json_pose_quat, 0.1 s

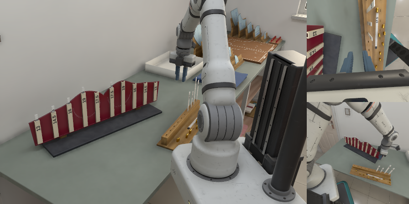R -24 -556 220, 1 -1 -100, -72 69 -1, 22. Base. Camera 461 682 768, -25 -85 -46, -97 26 4
{"arm": {"position": [-0.024, -0.556, 0.220], "rotation": [0.003, -0.392, 0.920, -0.005], "gripper": 0.022}, "base": [0.000, 0.000, 0.000]}

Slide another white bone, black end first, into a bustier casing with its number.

{"arm": {"position": [-0.049, -0.554, 0.218], "rotation": [0.003, -0.403, 0.915, -0.005]}}
